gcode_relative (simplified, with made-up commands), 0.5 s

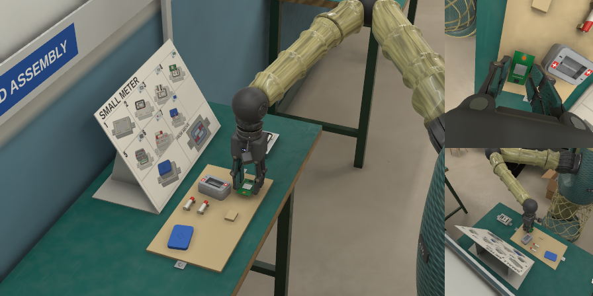R 523 -405 836, 0 0 -100, 91 -41 0, 41. Camera 613 988 1936, -1 -81 -58, -100 3 -1

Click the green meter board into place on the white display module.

G91 G1 X-0.1 Y-0.9 Z6.6 A-0.1 B-0.2 C0.0 S24.8
